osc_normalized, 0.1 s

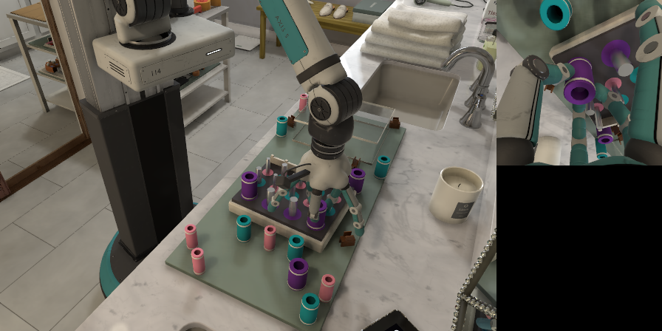R 649 2 96, 0 0 -100, -43 90 0, 30, tips 0 -23 146, 89 -29 146, 13 19 146, -14 18 146, -89 -29 145. Base. Camera 970 -501 672, -57 54 -62, 69 73 0

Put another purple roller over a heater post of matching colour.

[0.000, 0.000, 0.000, -0.001, 0.001, 0.006, 0.61, 0.000, 0.000, 0.000, 0.000, 0.000, 0.000, 0.000, 0.000, 0.000, 0.000, 0.000, 0.000, 0.000, 0.000, 0.000, 0.000, 0.000, 0.000]
